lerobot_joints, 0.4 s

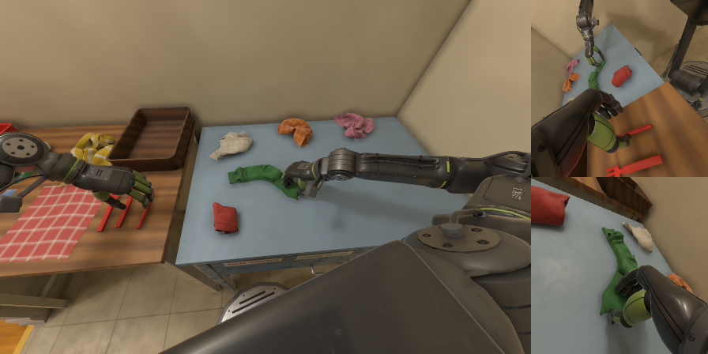R joints 38 77 -63 127 46 -44 35, 392 -255 841, 2 2 -100, 90 44 2, 36, tips 15 21 125, 21 72 125, 4 72 126, -13 73 122, -28 74 109. L joints 76 53 -77 89 116 -79 -71, 455 212 933, -1 1 -100, 22 97 0, 44, tips 15 -17 124, 21 -76 126, 4 -76 125, -13 -77 122, -28 -79 109. Torso joints 413. Base. Head -22 52. Camera 92 -29 1374, 57 -23 -79, -37 -93 0
{"right_j1.pos": 37.6, "right_j2.pos": 76.5, "right_j3.pos": -62.6, "right_j4.pos": 126.8, "right_j5.pos": 45.8, "right_j6.pos": -43.6, "right_j7.pos": 34.6, "right_grip.pos": 37, "right_thumb_x.pos": 14.9, "right_thumb_y.pos": 21.3, "right_thumb_z.pos": 124.7, "right_index_x.pos": 21.1, "right_index_y.pos": 72.2, "right_index_z.pos": 125.0, "right_middle_x.pos": 4.0, "right_middle_y.pos": 71.9, "right_middle_z.pos": 125.5, "right_ring_x.pos": -12.5, "right_ring_y.pos": 72.7, "right_ring_z.pos": 122.0, "right_little_x.pos": -27.7, "right_little_y.pos": 74.4, "right_little_z.pos": 109.0, "left_j1.pos": 75.7, "left_j2.pos": 52.7, "left_j3.pos": -76.6, "left_j4.pos": 88.6, "left_j5.pos": 116.1, "left_j6.pos": -79.1, "left_j7.pos": -70.9, "left_grip.pos": 46, "left_thumb_x.pos": 15.1, "left_thumb_y.pos": -17.1, "left_thumb_z.pos": 124.3, "left_index_x.pos": 20.9, "left_index_y.pos": -76.2, "left_index_z.pos": 125.6, "left_middle_x.pos": 4.2, "left_middle_y.pos": -76.0, "left_middle_z.pos": 125.0, "left_ring_x.pos": -12.9, "left_ring_y.pos": -76.5, "left_ring_z.pos": 121.8, "left_little_x.pos": -27.8, "left_little_y.pos": -78.8, "left_little_z.pos": 109.0, "t1.pos": 412.5, "forward.pos": 0.0, "left.pos": 0.0, "turn_left.pos": 0.0, "pan.pos": -22.0, "tilt.pos": 52.1}

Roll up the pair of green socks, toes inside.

{"right_j1.pos": 37.2, "right_j2.pos": 76.3, "right_j3.pos": -62.7, "right_j4.pos": 126.4, "right_j5.pos": 45.2, "right_j6.pos": -43.3, "right_j7.pos": 34.8, "right_grip.pos": 37, "right_thumb_x.pos": 15.0, "right_thumb_y.pos": 21.3, "right_thumb_z.pos": 124.8, "right_index_x.pos": 21.2, "right_index_y.pos": 72.1, "right_index_z.pos": 125.0, "right_middle_x.pos": 4.0, "right_middle_y.pos": 71.8, "right_middle_z.pos": 125.6, "right_ring_x.pos": -12.5, "right_ring_y.pos": 72.8, "right_ring_z.pos": 121.9, "right_little_x.pos": -27.6, "right_little_y.pos": 74.5, "right_little_z.pos": 109.0, "left_j1.pos": 75.7, "left_j2.pos": 52.7, "left_j3.pos": -76.6, "left_j4.pos": 88.6, "left_j5.pos": 116.1, "left_j6.pos": -79.1, "left_j7.pos": -70.9, "left_grip.pos": 46, "left_thumb_x.pos": 14.5, "left_thumb_y.pos": -17.0, "left_thumb_z.pos": 124.2, "left_index_x.pos": 20.9, "left_index_y.pos": -76.1, "left_index_z.pos": 125.7, "left_middle_x.pos": 4.3, "left_middle_y.pos": -75.6, "left_middle_z.pos": 125.0, "left_ring_x.pos": -12.9, "left_ring_y.pos": -76.6, "left_ring_z.pos": 121.7, "left_little_x.pos": -27.7, "left_little_y.pos": -78.8, "left_little_z.pos": 109.0, "t1.pos": 412.5, "forward.pos": 0.1, "left.pos": -0.2, "turn_left.pos": 0.0, "pan.pos": -21.9, "tilt.pos": 52.1}
